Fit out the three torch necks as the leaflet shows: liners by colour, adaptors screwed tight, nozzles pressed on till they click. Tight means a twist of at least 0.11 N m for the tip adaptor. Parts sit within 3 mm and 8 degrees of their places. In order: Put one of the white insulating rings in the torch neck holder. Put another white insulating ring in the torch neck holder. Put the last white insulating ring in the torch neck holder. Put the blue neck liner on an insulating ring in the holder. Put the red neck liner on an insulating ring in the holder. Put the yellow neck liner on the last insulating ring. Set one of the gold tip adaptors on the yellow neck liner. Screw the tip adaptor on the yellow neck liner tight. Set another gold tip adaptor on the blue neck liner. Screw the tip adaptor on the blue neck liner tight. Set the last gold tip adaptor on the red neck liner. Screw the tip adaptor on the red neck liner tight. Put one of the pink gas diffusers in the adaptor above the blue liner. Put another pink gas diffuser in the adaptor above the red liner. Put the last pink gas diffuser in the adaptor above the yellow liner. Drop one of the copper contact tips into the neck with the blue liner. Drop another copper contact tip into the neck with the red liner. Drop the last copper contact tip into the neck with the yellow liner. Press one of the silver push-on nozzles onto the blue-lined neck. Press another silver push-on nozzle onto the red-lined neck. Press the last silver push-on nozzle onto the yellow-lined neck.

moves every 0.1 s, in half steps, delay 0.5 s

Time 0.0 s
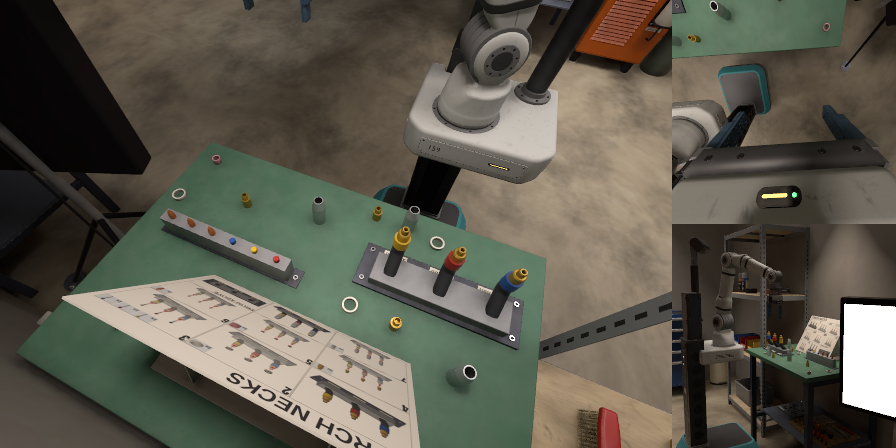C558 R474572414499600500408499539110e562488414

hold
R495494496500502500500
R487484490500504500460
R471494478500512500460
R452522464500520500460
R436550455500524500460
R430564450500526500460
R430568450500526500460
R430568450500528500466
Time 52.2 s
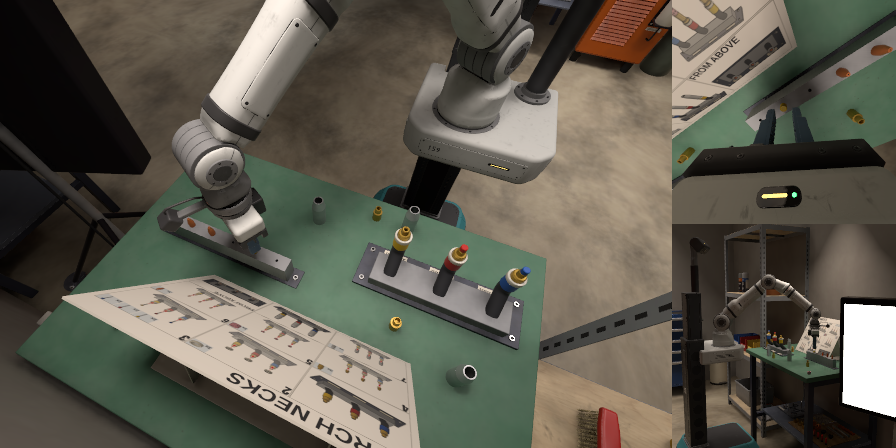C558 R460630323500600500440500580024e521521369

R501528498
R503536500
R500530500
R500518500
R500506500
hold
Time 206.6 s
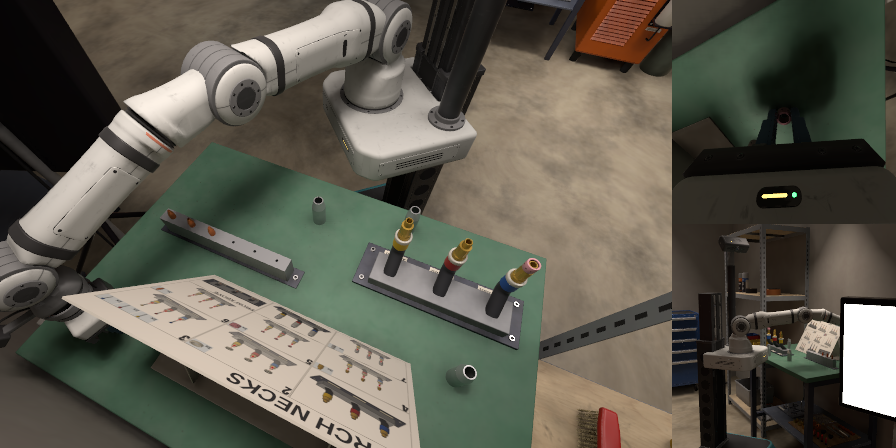C558 R398650291500600500426500567019e458571358

R564436565501488498500
R577456570501486498500
R587468570501484498500
R594474565501482498500
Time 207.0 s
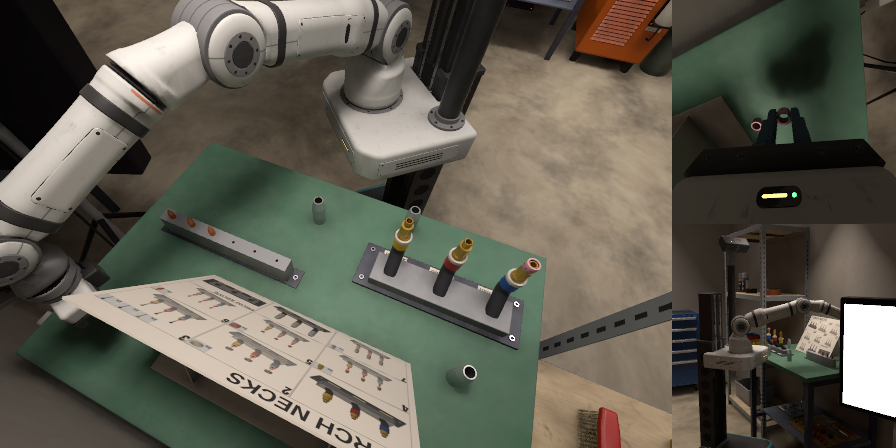C558 R402634296499600499423500564019e462550362

R598476556500480500500
R603476546500480500500
R607474537501480498500
R608476528501480498500
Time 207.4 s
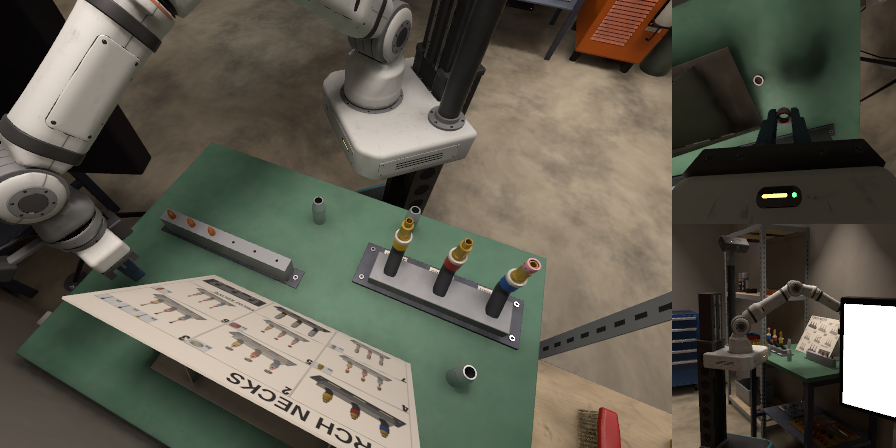C558 R417624310500600500418500557019e472525372

R611476518501480498500
R613476512501480498500
R614476505501480498500
R613476499501480498500
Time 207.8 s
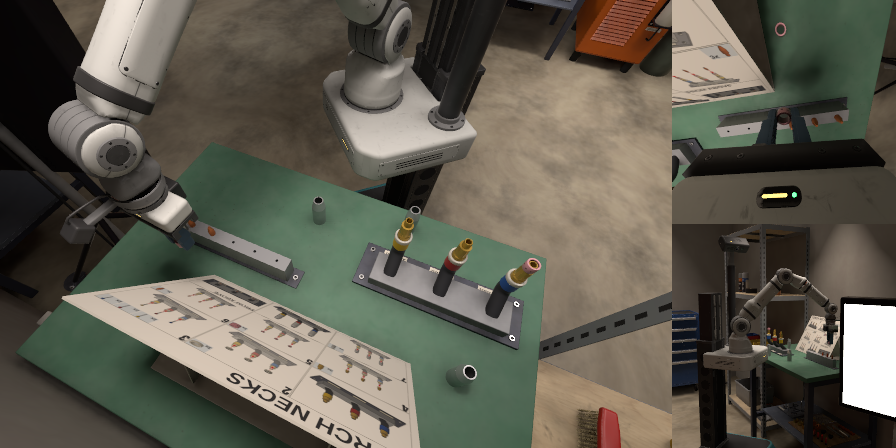C558 R439619320499600499410500544019e485509381

R615476493500480500500
R614476490500480500500
R614476488501480498500
R612476486501480498500
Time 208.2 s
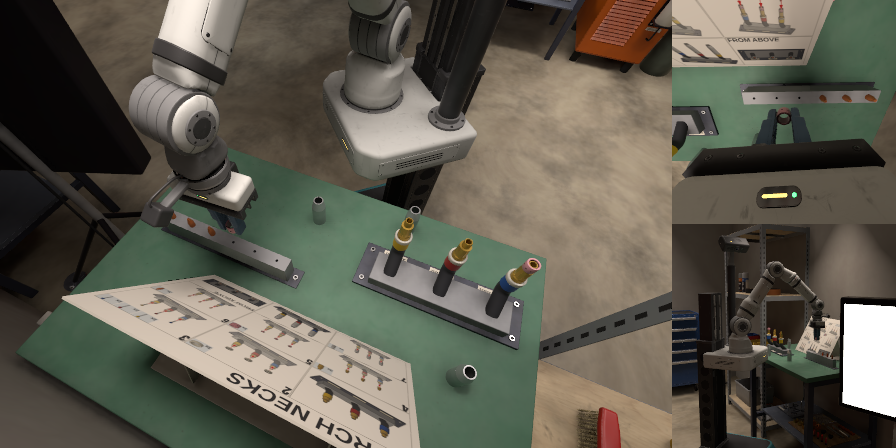C558 R462614323500600500405500531019e499501386

R614476485501482498500
R614476485498482499500
R615476483498480499500
R613478482501480498500
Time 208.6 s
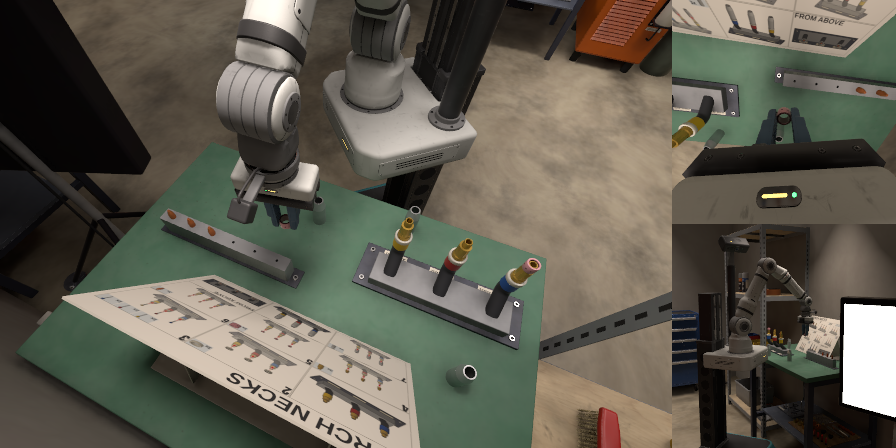C558 R485610321499600500401499517019e510496390

R613482482501480498500
R615490483501480498500
R616494484498480499500
R616498484498480499500
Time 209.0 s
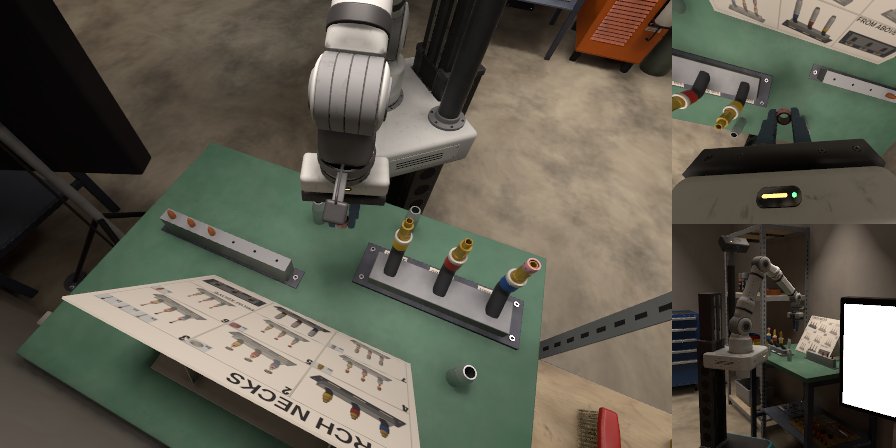C558 R508605318499600500400499503019e519494393

R610502487501482498500
R598508489501484498500
R572516491500488497500
R544520495498492499500
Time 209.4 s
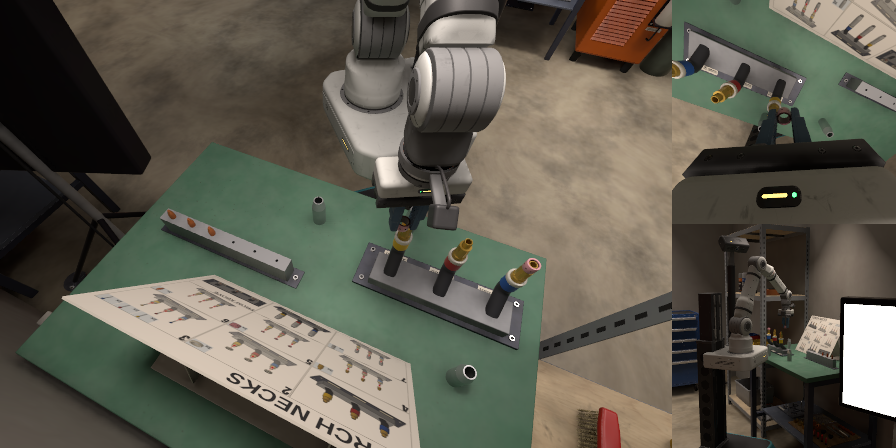C558 R532602315499600500401499489019e527494392

R520516497
hold
hold
hold
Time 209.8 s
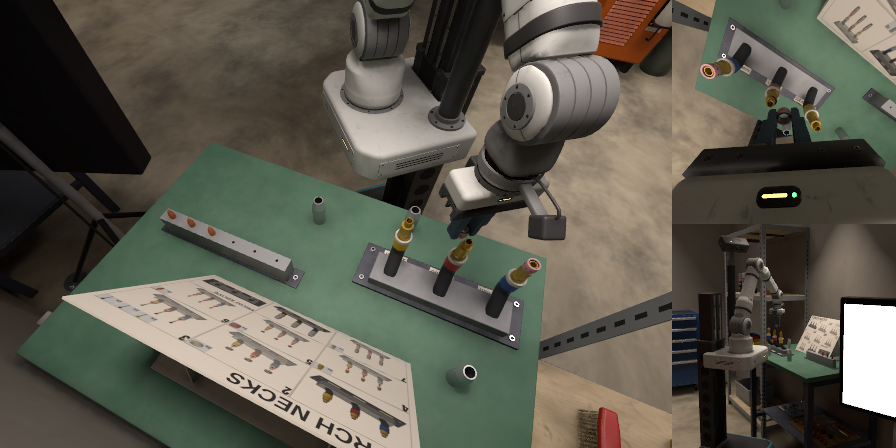C558 R551604312500600500402500478019e534496388

hold
hold
hold
R499502502
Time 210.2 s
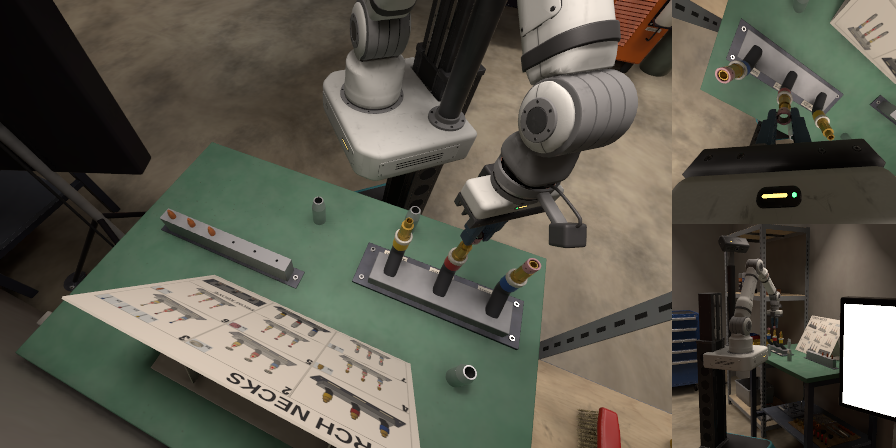C558 R554606312500600500403500476019e536497387

R499506502
R499510502
R497510500
R497510500
R499510502
R500512500
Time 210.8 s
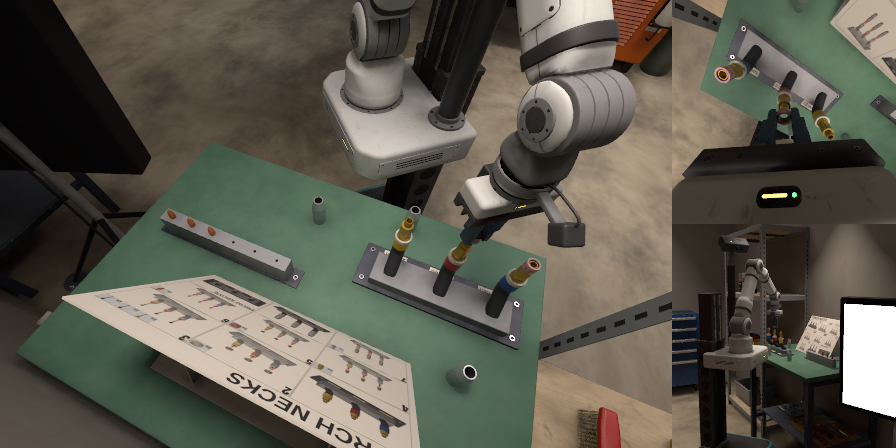C558 R554606312500600500403500476019e536497387

R500510500
R500510500
R500510500
R500510500
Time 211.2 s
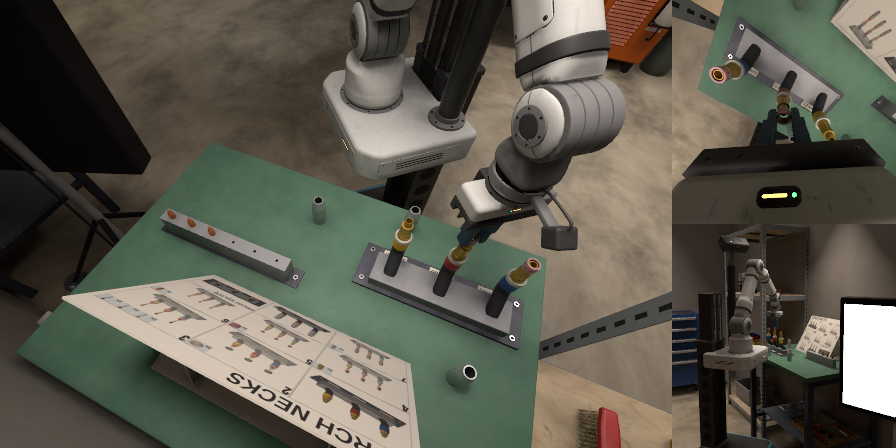C558 R553609312500600500403500476019e536498386

R500510500
R499508502
hold
R500502500
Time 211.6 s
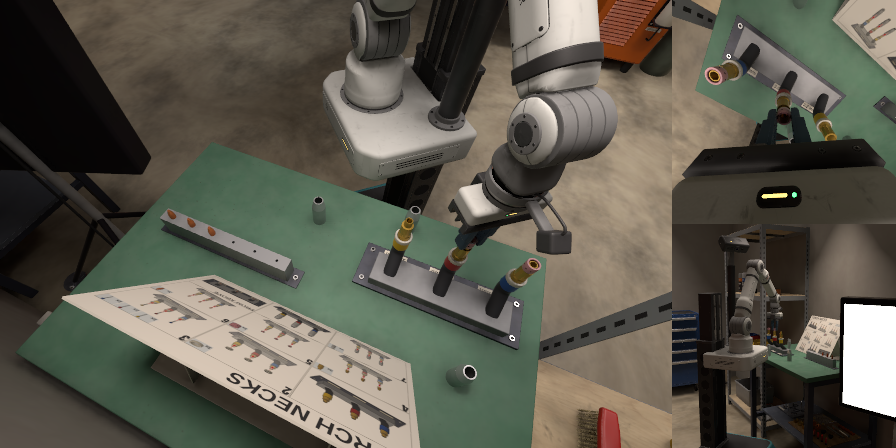C558 R553611312500600500403500476019e536498384

hold
hold
R500500500500500500512
hold
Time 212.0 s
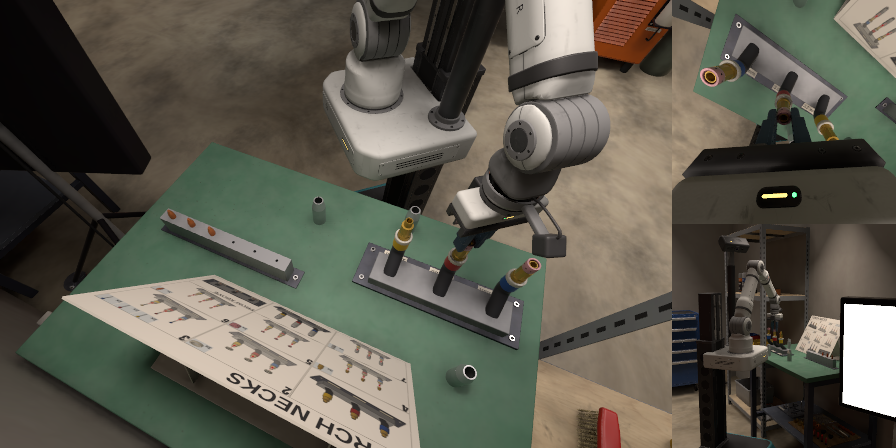C558 R553612312500600500403500476019e536499384

hold
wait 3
R500500500
hold
hold
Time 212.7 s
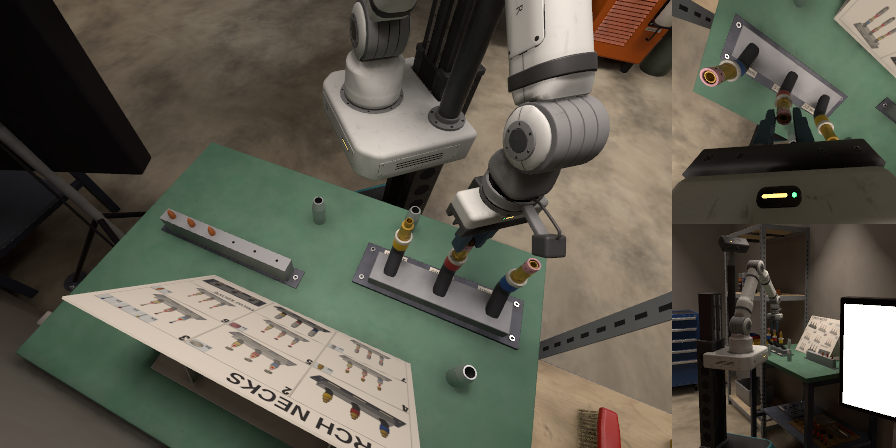C558 R553612312500600500403500476031e536499384

R500480500
R494460501500498500503
R466446505498494499500
R434448508496488499500
R404464511492484497500
R390482513492480497500
R384492516492480497500
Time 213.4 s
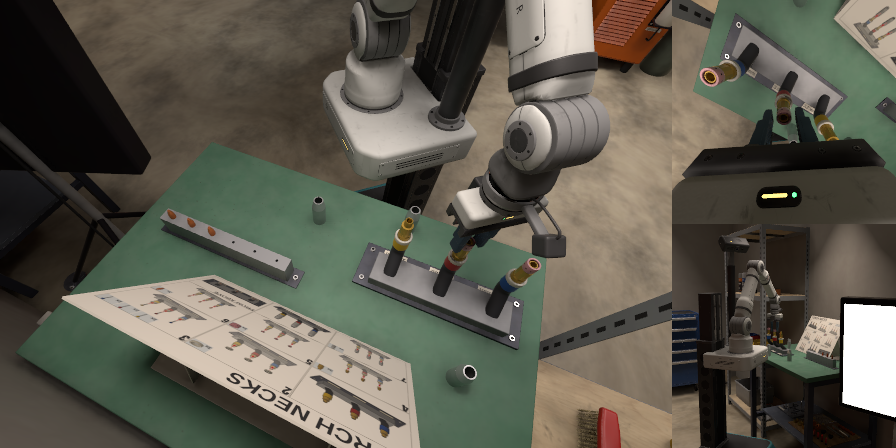C558 R553610312500600500403500476031e536498386

R384494516492480497500
R384494518491478496500
R384494518491478496500
R382494517492478497500
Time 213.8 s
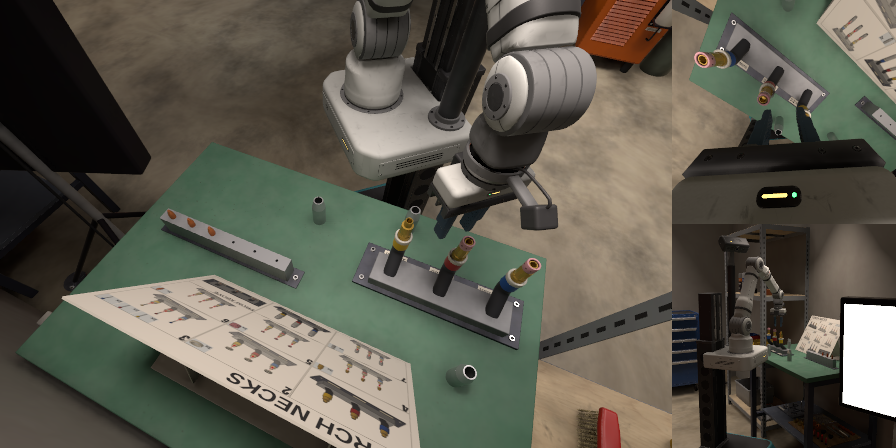C558 R539601314502600496405500468034e528493394

R385494517492480497500
R384494516492480497500
R385492514492478497500
R384494511492478494500
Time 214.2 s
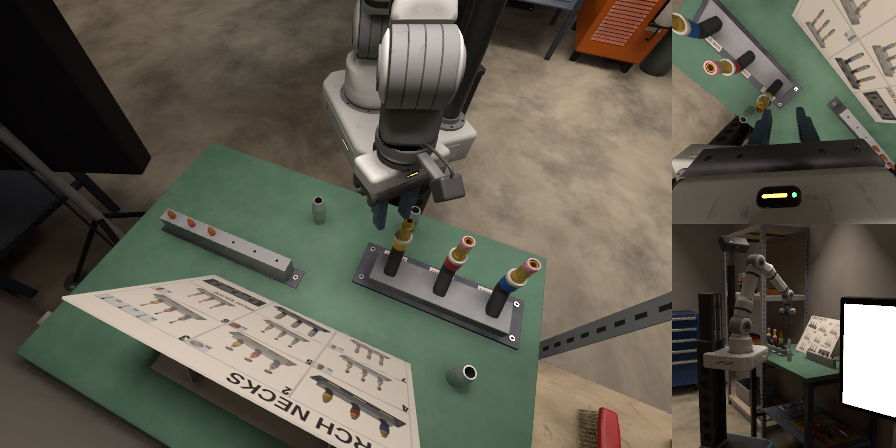C558 R515600318506599490412501453034e520491400

R385494507492478494500
R383496503494478495500
R385494494494478495500
R386494482493478492500
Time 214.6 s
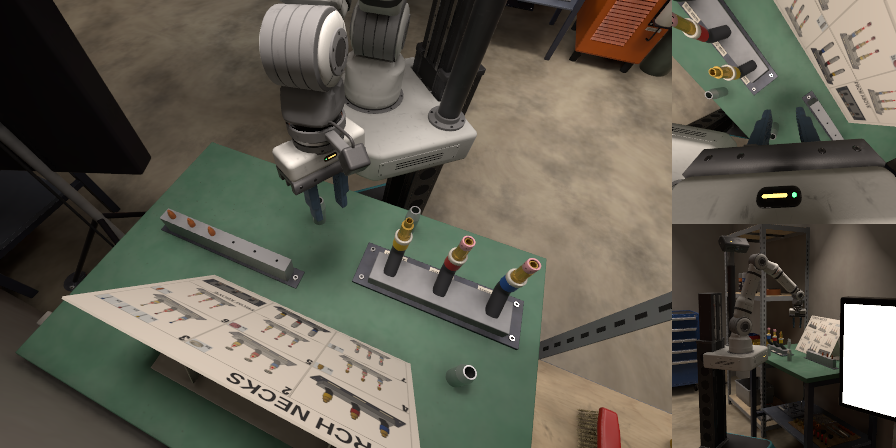C558 R491599321511598486419500441034e512491401

R389494472493478492500
R393496460495480494500
R399496448495480494500
R405496437495480494500
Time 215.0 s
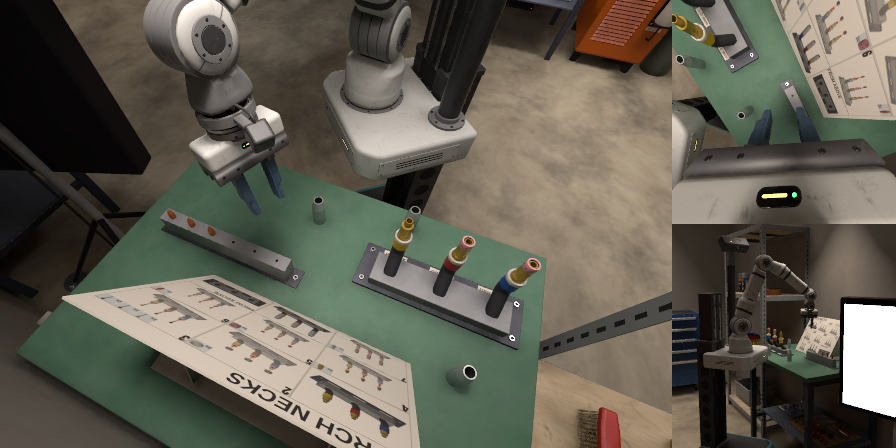C558 R468598323517597483430500429034e500495397

R410496430495480494500
R416496422495482494500
R425502419495484494500
R441528429496488495500
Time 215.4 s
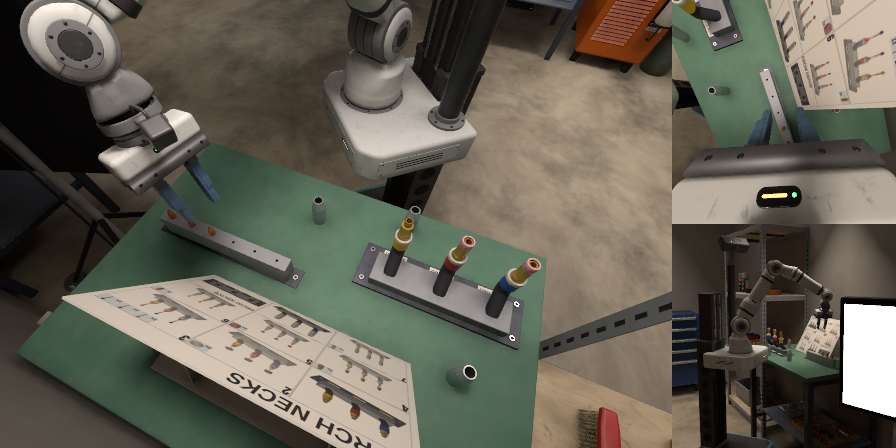C558 R445596316525595482442500419034e484506388

R459558445498492496500
R481590466498496499500
R494608485
R501616498
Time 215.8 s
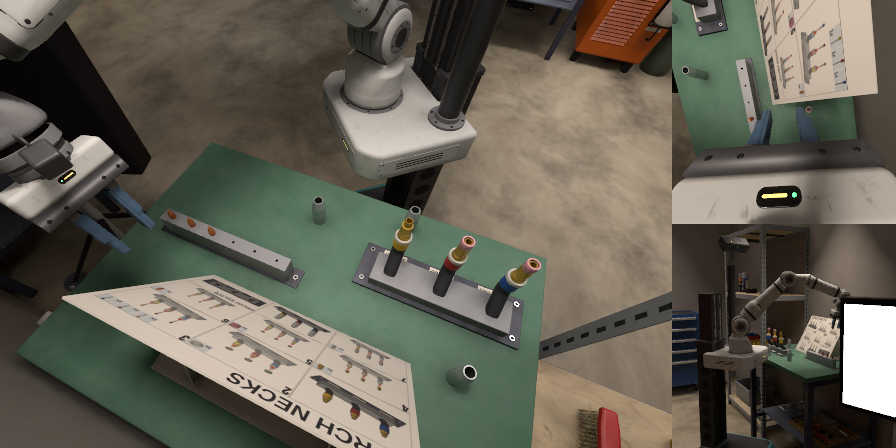C558 R426595301533593483454500411034e468526374

R500616500
R500614500
R500604500
R502580501
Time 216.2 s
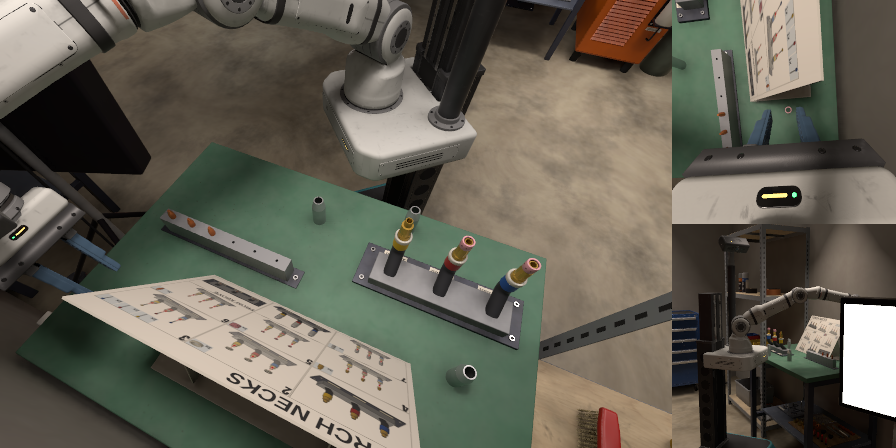C558 R419608292536592484459500409034e461544366

R502554501
R500526500
hold
R500500500
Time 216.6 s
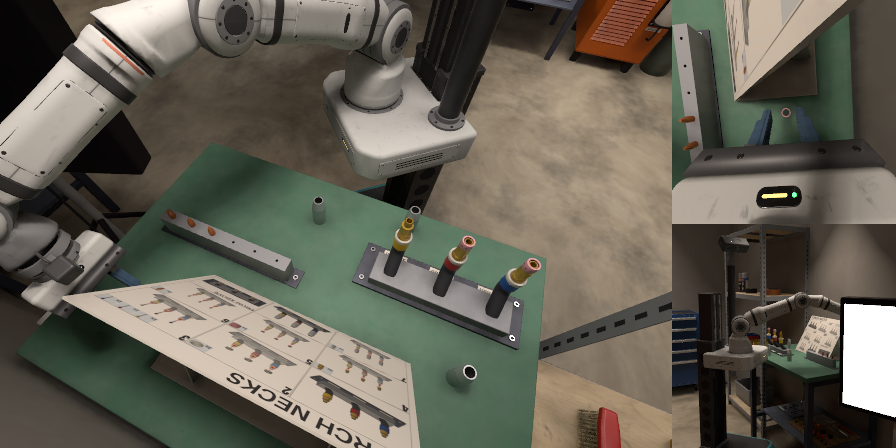C558 R418632291536592484459500409034e459552364

hold
hold
hold
hold
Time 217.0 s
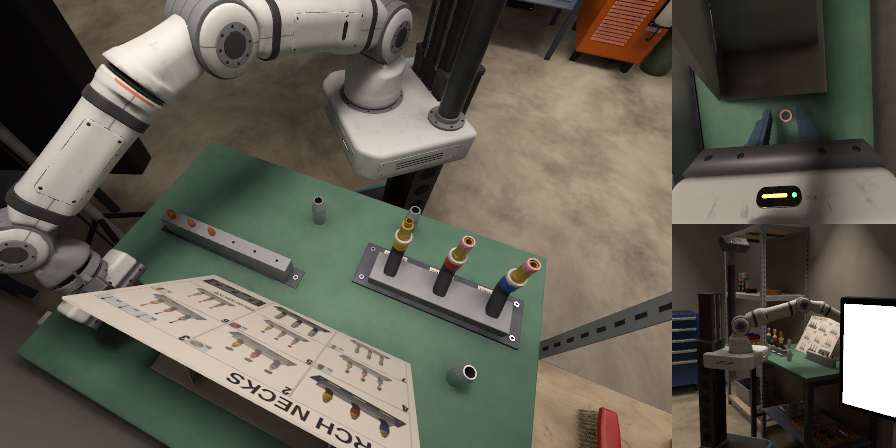C558 R419642292535592484458500409034e458556363

R501506498
R500516497
R500528497
R501532498
R503528500
R502520501
R500512500
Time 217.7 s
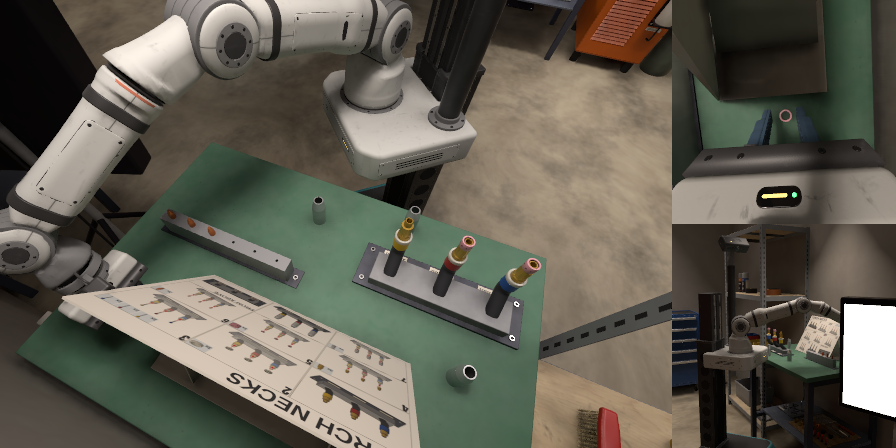C558 R419643291535592484458500409034e458557363

hold
hold
R502498501500500500466
hold
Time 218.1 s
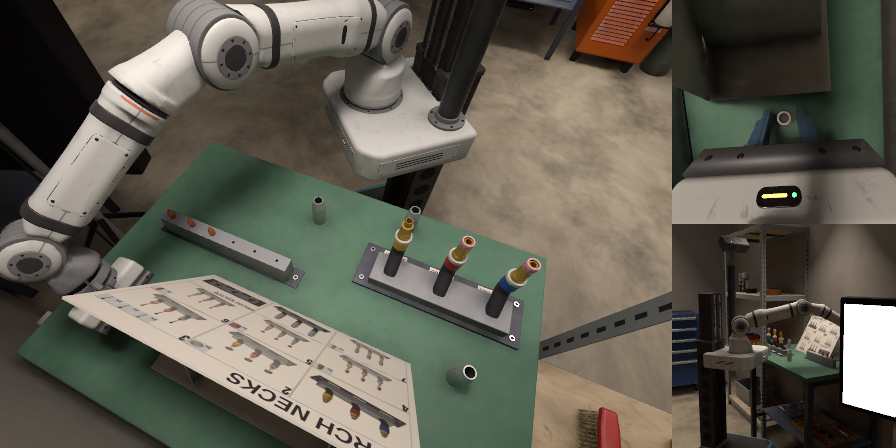C558 R419649291535592484458500409034e457560362

hold
hold
hold
hold
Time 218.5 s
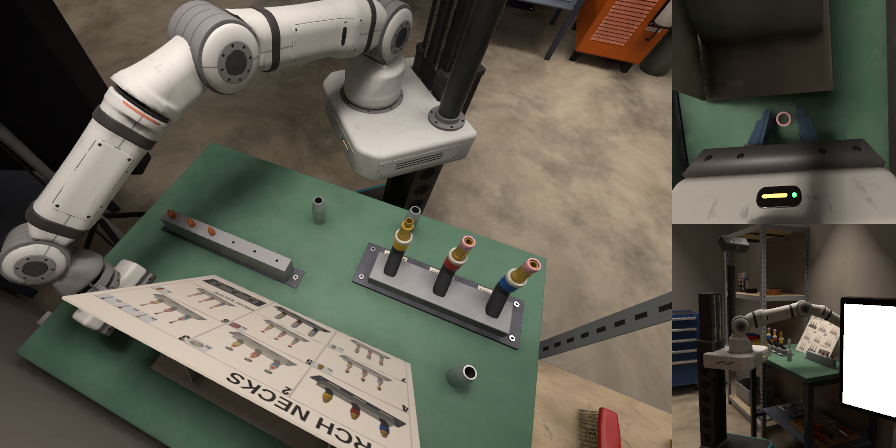C558 R419650291535592484458500409034e457561362

hold
hold
R500480503
R502458507
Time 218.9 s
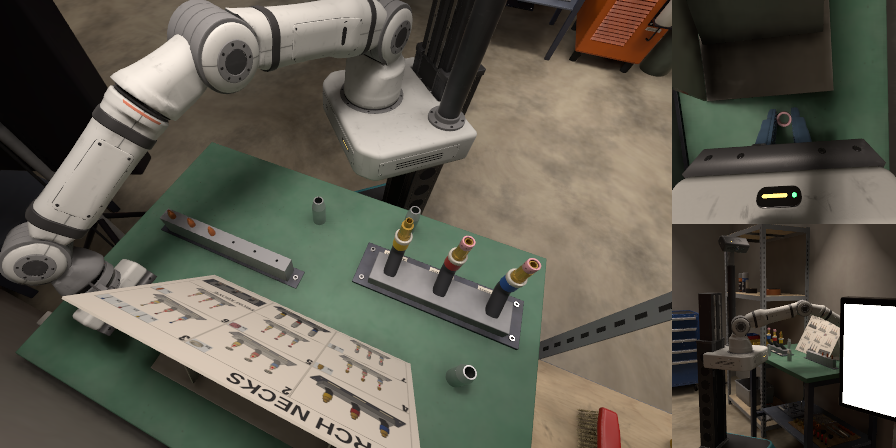C558 R419650291535592484458500409019e457560362

R508430519
R515414534
R521402548
R529402559
R537410565
R547422570501498498500
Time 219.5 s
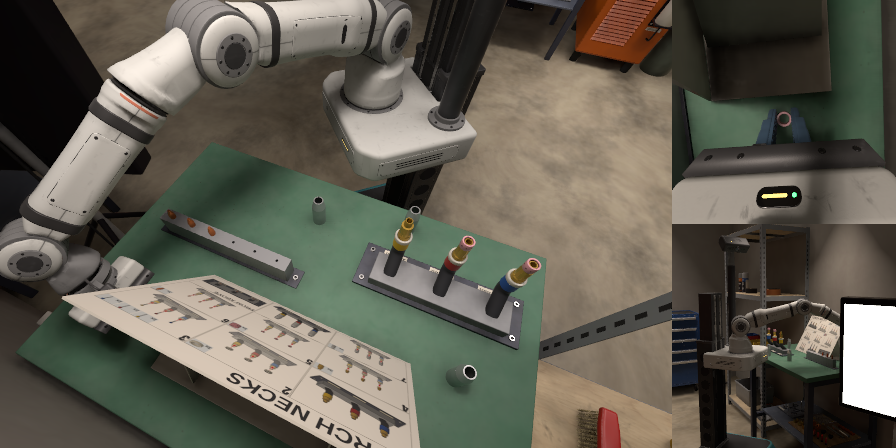C558 R419644292535592484458500409019e458554364

R561440575
R574458578
R586472572
R596478562
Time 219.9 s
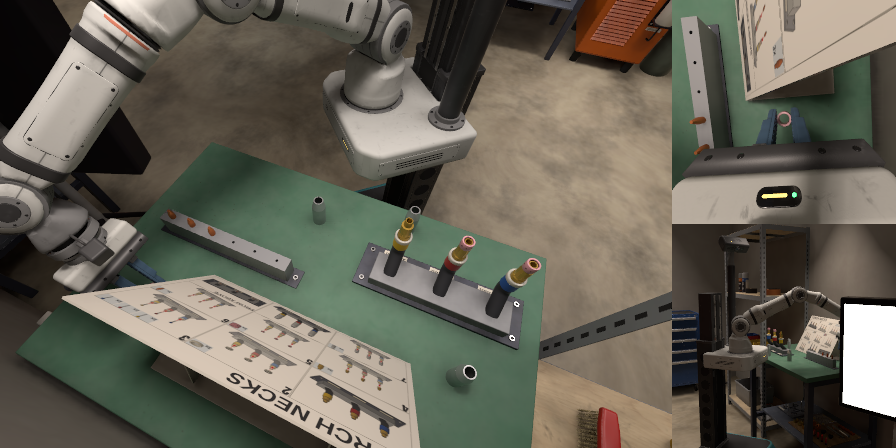C558 R424625302535592483458499409019e465532373

R605480546
R610482532
R616482519
R616480509
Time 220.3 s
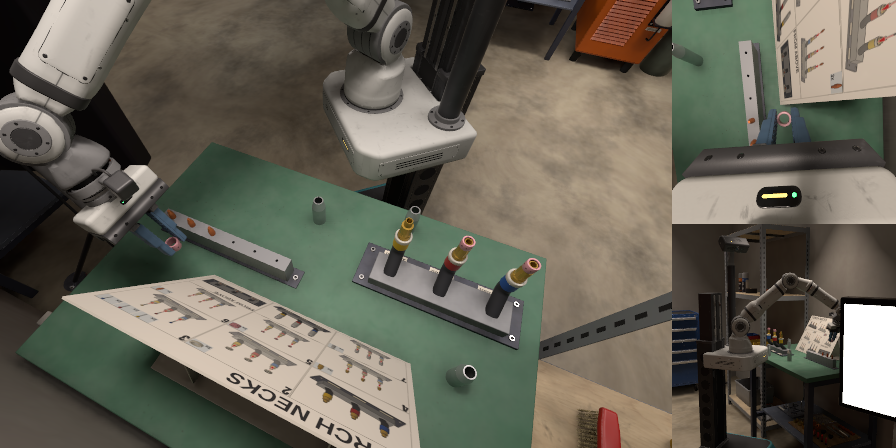C558 R438614318535592484459500409019e476513384

R617480500500498500500
R616480494
R616482492
R614480490
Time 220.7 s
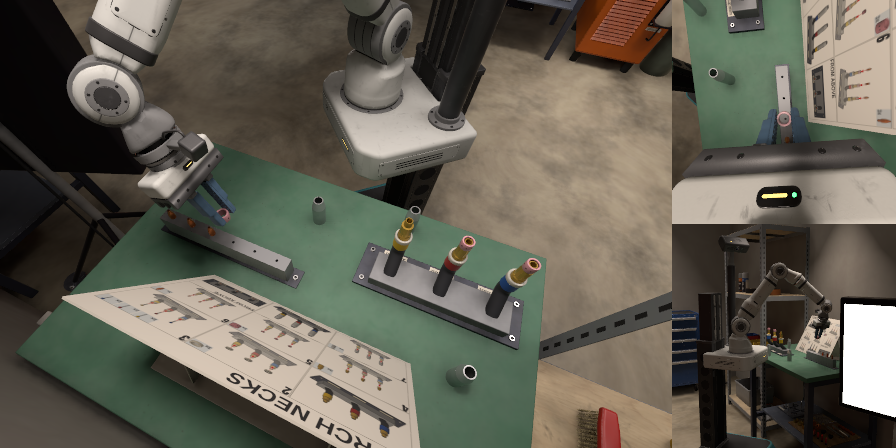C558 R459611326535592484459500409019e490501391

R616480489
R617480487
R616482489
R616484489
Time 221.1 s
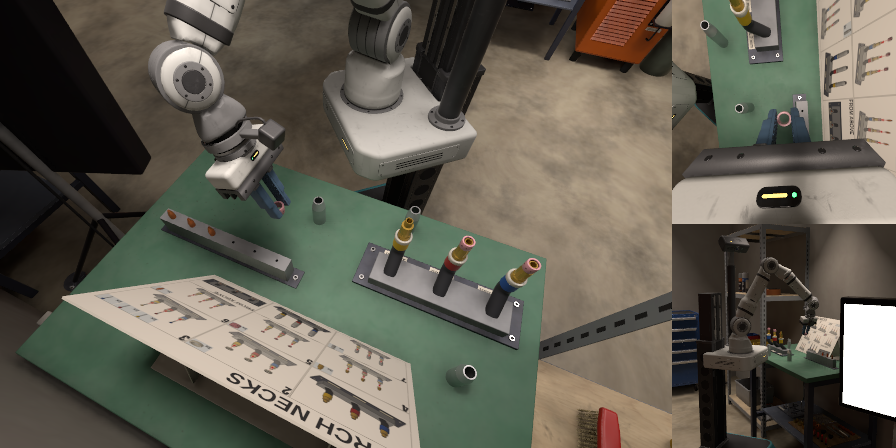C558 R483607326535592484459500409019e503495396

R612490491
R603498492
R574510495
R541520495
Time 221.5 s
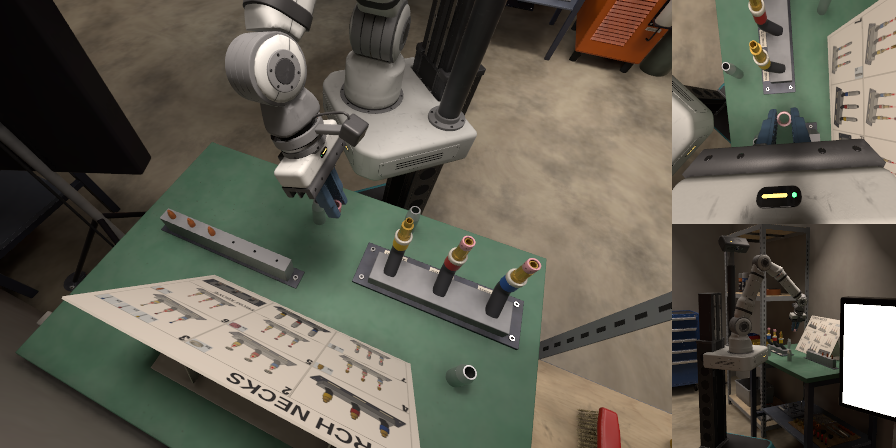C558 R507603324535592484459500409019e514492400

R517518498
hold
hold
hold
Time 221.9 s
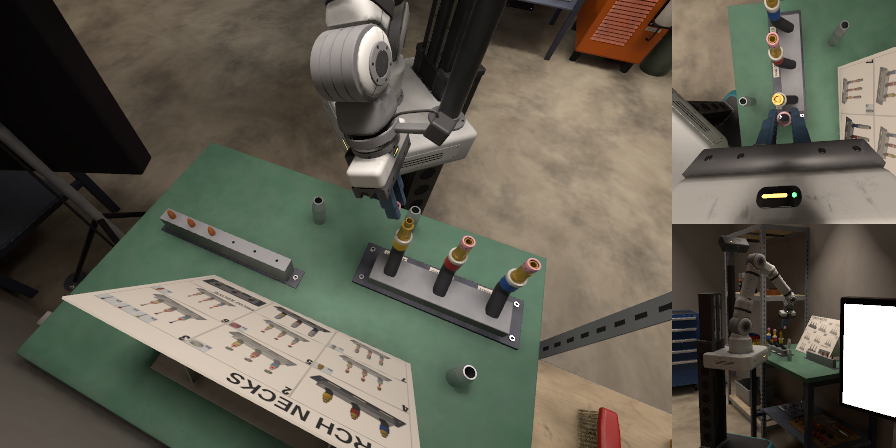C558 R529602322535592484459500409019e520491402

hold
hold
hold
R500502500
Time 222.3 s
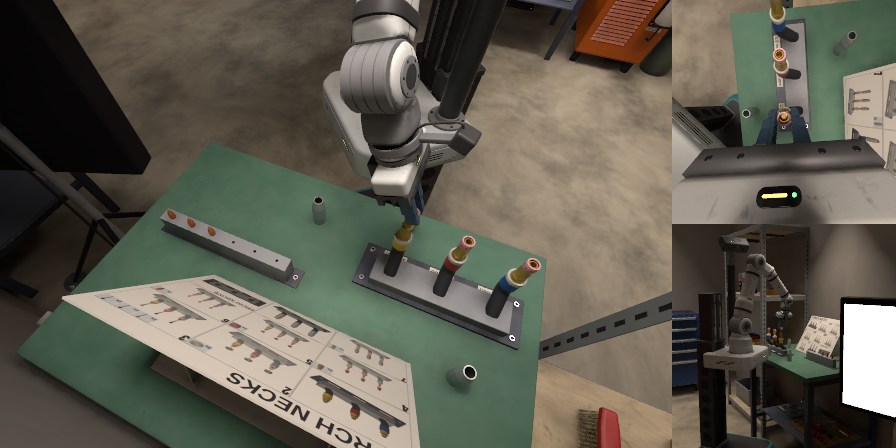C558 R532605321536592484459500409019e520491400

R500506500
R499510502
R499510502
R500510500
R500510500
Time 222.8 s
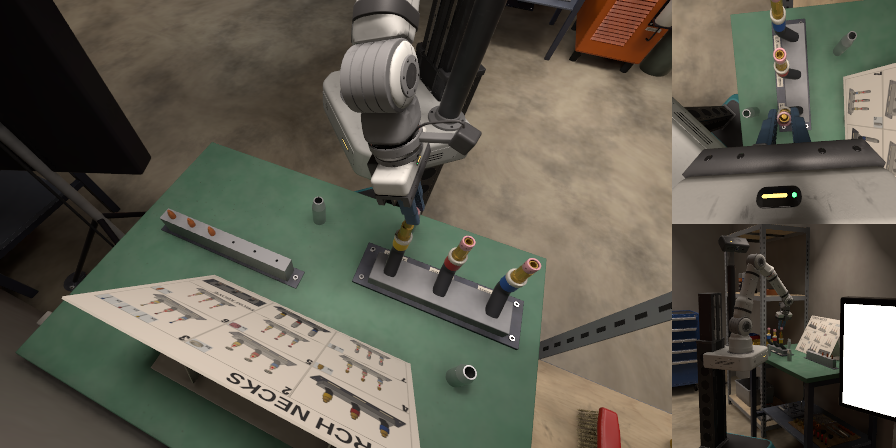C558 R532605321536592484459500409019e520491400

R500512500
R500512500
R500510500
R500510500
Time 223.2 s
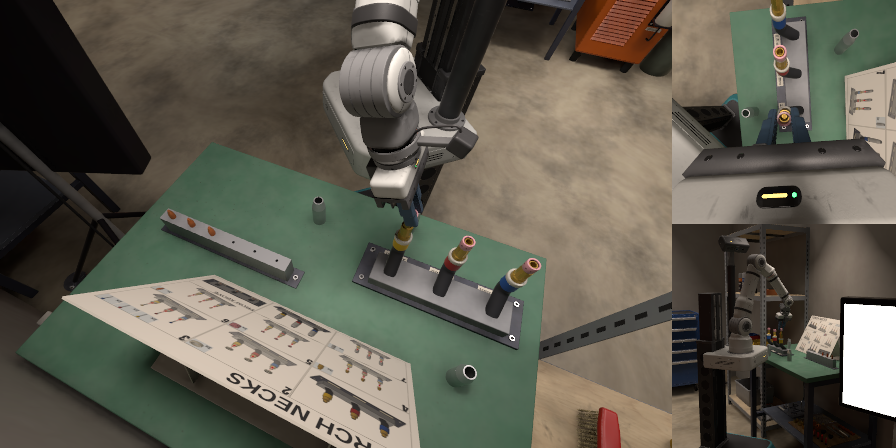C558 R532607322536592484459500409019e520492399

R500510500
R500512500
R500510500
hold
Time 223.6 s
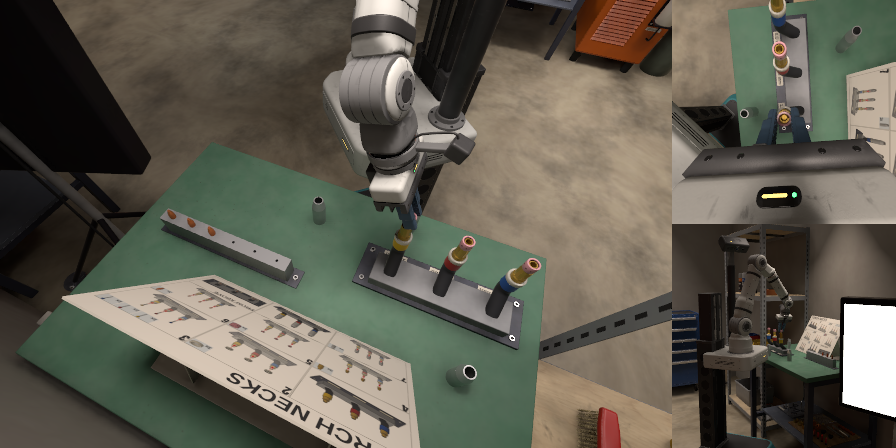C558 R532609322536592484460500409019e520492397

hold
R500500500500498500513
hold
hold
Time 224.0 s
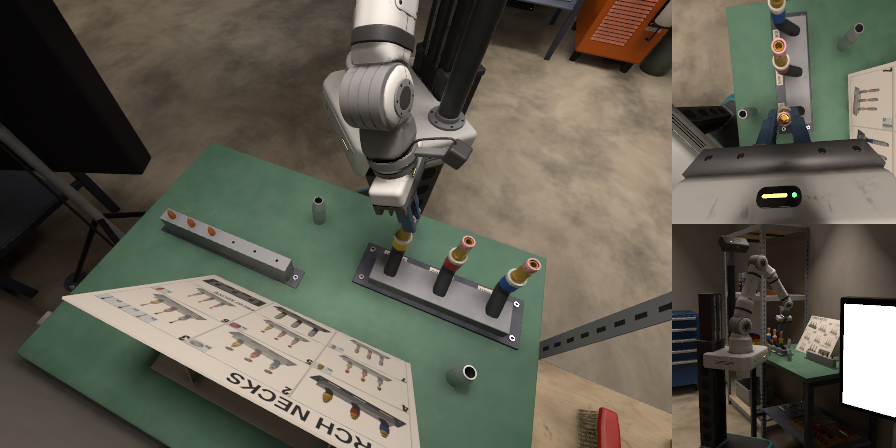C558 R532611322536592484459500409019e520493396

hold
hold
hold
hold
hold
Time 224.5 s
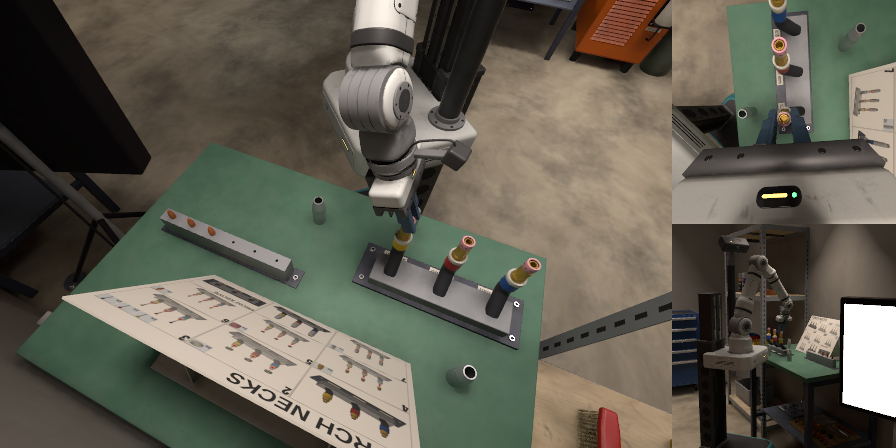C558 R532612322536592484460500408024e520493395

R500482500
R497464500500502500500
R483450502500510503500
R466450502502518504494
R449472502504528505500
R438498503505534506500
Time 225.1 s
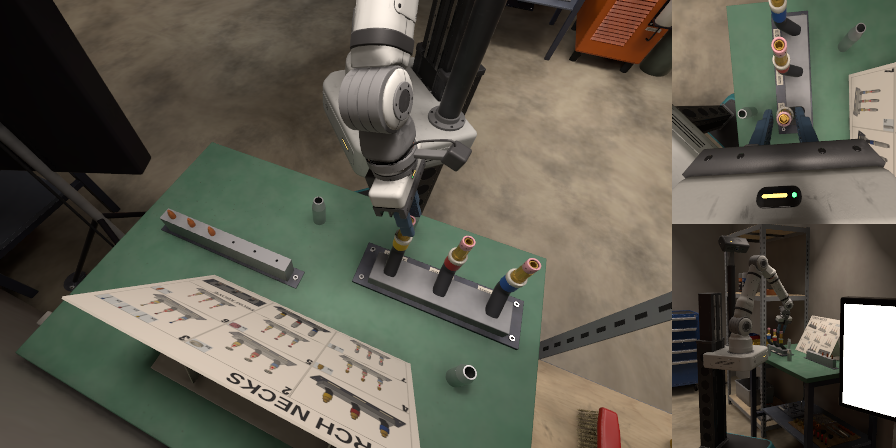C558 R532611322536592484460500408032e520493396

R432514504505538506500
R430516503505538506500
R432516504505538506500
R434518505507536508500
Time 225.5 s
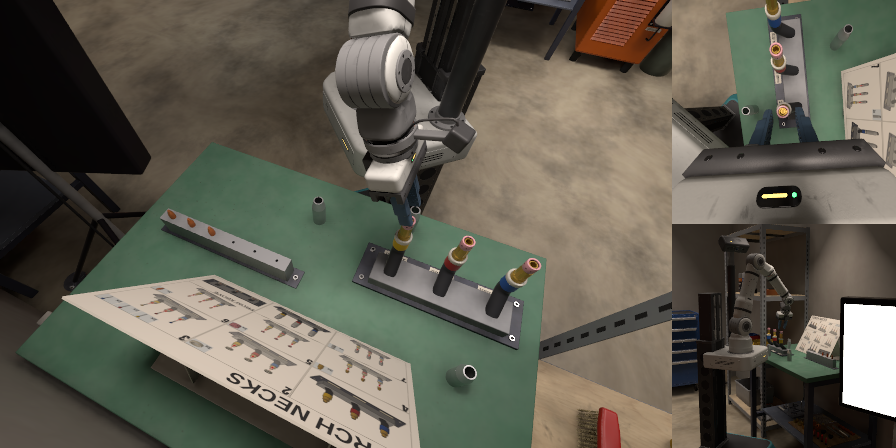C558 R528602322533593482452500412032e520490404

R432518507507536508500
R432516507505538506500
R432516507506538505500
R432516507506538505500
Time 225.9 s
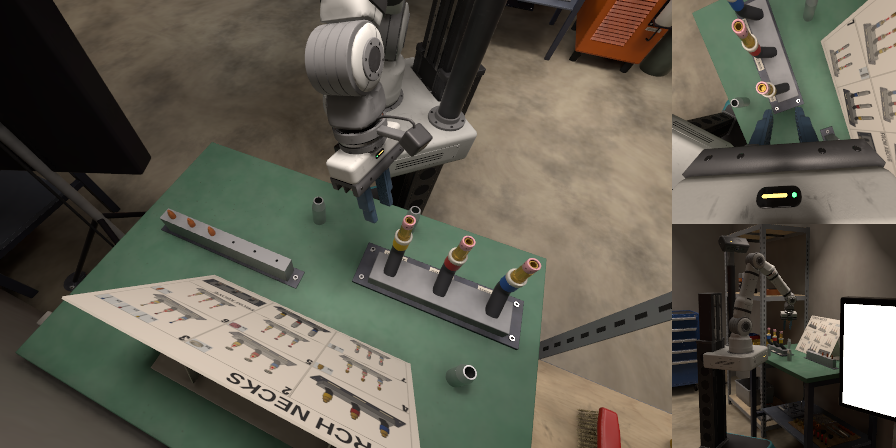C558 R514604323524595478431501428028e517490404

R432518507509538504500
R432518507509538504500
R432516507508536503500
R432516507508536503500
